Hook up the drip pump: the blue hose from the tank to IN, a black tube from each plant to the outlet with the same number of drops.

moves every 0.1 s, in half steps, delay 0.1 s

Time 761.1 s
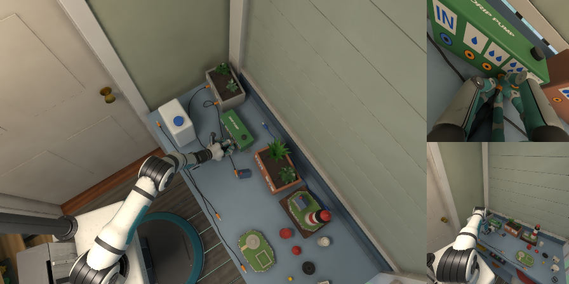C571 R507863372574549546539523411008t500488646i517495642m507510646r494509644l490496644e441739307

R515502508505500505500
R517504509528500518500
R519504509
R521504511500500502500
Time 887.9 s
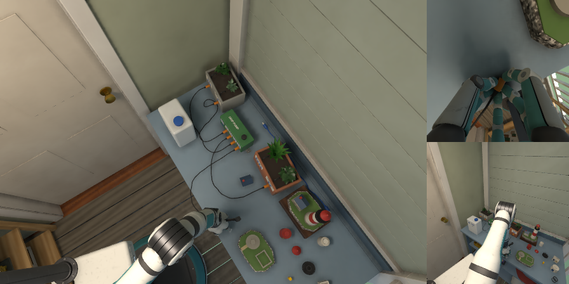C571 R493865270514599491425505434014t500486647i526491647m508512647r490513646l486495647e461707252

Rt500502499i499501500m498498499r500499500l501500500
Rt500505499i497502499m497495498r501498499l502501499
Rl502501498
Ri497501499
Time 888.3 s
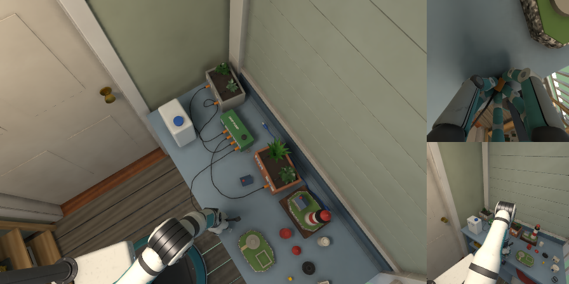C571 R493866270514599491425505434012t500487647i526491647m508512647r491513646l487495646e461707252

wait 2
R497496495t500505497i494502497m496494496r503496497l505502497
R497490495t500510494i486504494m491487491r508489493l512504493
R498484498t500517489i479507489m486480484r513482486l521507486
R500480498t500519487i478507487m483476479r514480483l523508483
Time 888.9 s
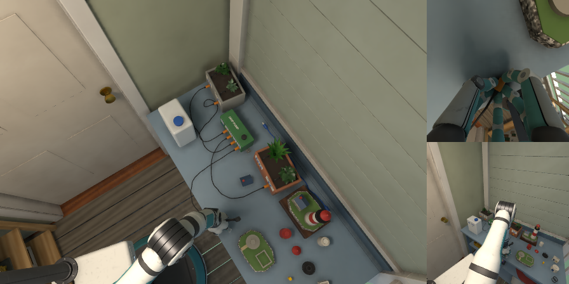C571 R493864270514599491425505434010t500488647i521493644m508511647r492511645l488496645e461706251

R500476498t500514491i490504495m487482486r509487490l515506490
R498472498t500514492r508488491l514506491
R498470498
R498472498
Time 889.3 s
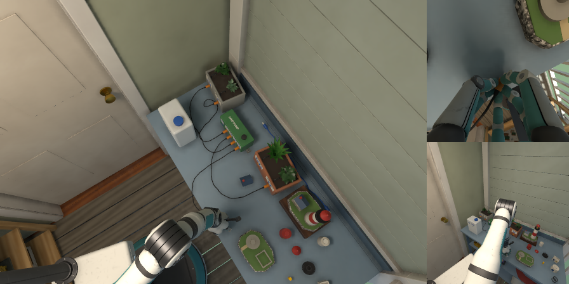C571 R493859270514599491425505434009t500488646i521493644m507511647r493510645l489496645e459701250

R498482498
hold
hold
hold
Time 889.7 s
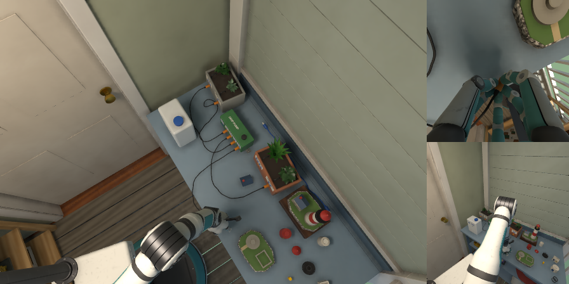C571 R493856270514599491425505434009t500488646i521493644m507511647r493510645l489496645e459699249

R503484510500492498500
R508472529499482496500
R512474554493468491500t499515491i491503496m486482485r507488492l513506492
R520484574490458486500
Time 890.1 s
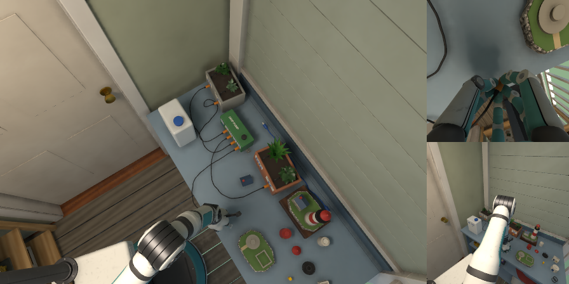C571 R495852277519598491435506425009t500488646i521493644m507511647r493510645l489496645e456698251

R522490588486450484500
R525492595482446483500t499517489i488504494m485480483r508486490l516507490
R524494597483448481500t499519488i486505493m483478480r510484488l518508487
R526496597483450477500t499520486i484505491m482476478r511482486l520509485
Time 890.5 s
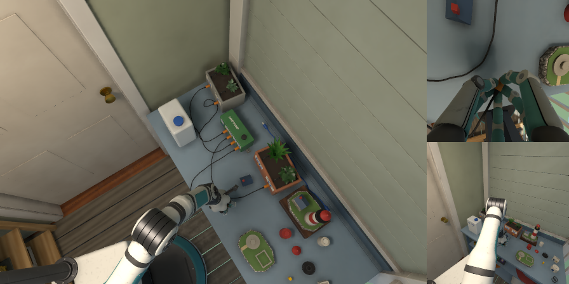C571 R500851294532594489464502407009t500488646i520493644m507511647r493510645l489496645e451703258

R530496599481452475500t499520486
R532500598482454473500t499520486l520508486
R539506595482458471500t499520486m482476477
R546510588482462469500
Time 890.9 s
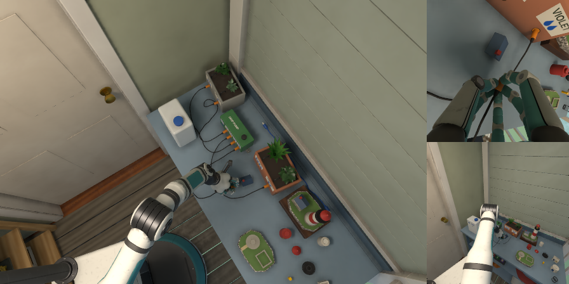C571 R510851319555583491502489401008t500489646i520493644m507511647r493510644l489497644e445719269

R554516575484470469500
R556522561488476472500
R550524544492482475500
R540522530495488479500
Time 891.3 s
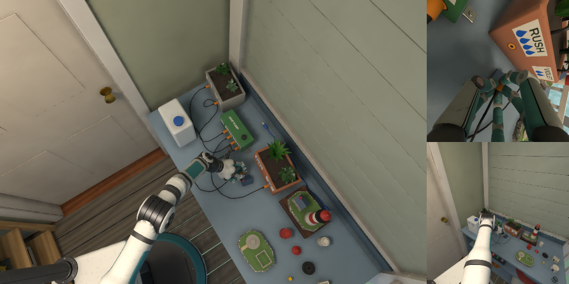C571 R522856334572569495517476404008t500489646i520493644m507511646r493510644l489497644e444740272

R530518516502494488500t499520487l519508487
R523514507505500493500t499520487
R512506502505502497500t499518488i488503494m483478480r509485489l516508489
R502502498t499515490i493502496m486481484r507488492l512506492
